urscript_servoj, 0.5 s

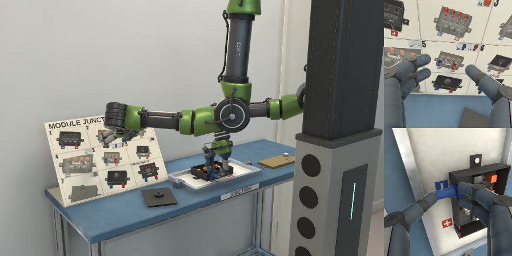R joints -44 2 82 14 -99 44, 370 51 908, 33 0 -94, 94 0 33, 29, tips 0 -24 145, 12 22 146, -12 22 146. L joints 47 -5 97 64 -95 25, 501 402 1060, 82 -3 -58, -3 -100 0, 50, tips 0 34 146, 12 -33 146, -12 -33 147. Torso joints 845. Base. Camera -725 977 1434, 78 -58 -24, -60 -80 0
servoj([-0.7696, 0.0421, 1.4279, 0.2450, -1.7297, 0.7737]) # right
rq_move(197) # right
set_thumb([0.000, -0.024, 0.145]) # right
set_index([0.012, 0.022, 0.146]) # right
set_middle([-0.012, 0.022, 0.146]) # right
servoj([0.8203, -0.0793, 1.6984, 1.1173, -1.6628, 0.4361]) # left
rq_move(154) # left
set_thumb([0.000, 0.034, 0.146]) # left
set_index([0.012, -0.033, 0.146]) # left
set_middle([-0.012, -0.033, 0.147]) # left
set_torso([0.845])
set_base([0.000, 0.000, 0.0000])

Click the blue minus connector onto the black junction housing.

servoj([-0.7678, 0.0536, 1.3748, 0.2433, -1.6891, 0.7616]) # right
rq_move(228) # right
set_thumb([0.000, -0.019, 0.143]) # right
set_index([0.012, 0.018, 0.145]) # right
set_middle([-0.012, 0.017, 0.144]) # right
servoj([0.8185, -0.0770, 1.6955, 1.1168, -1.6613, 0.4370]) # left
set_thumb([0.000, 0.035, 0.146]) # left
set_index([0.012, -0.032, 0.147]) # left
set_middle([-0.012, -0.032, 0.147]) # left
set_base([0.000, 0.000, -0.0003])
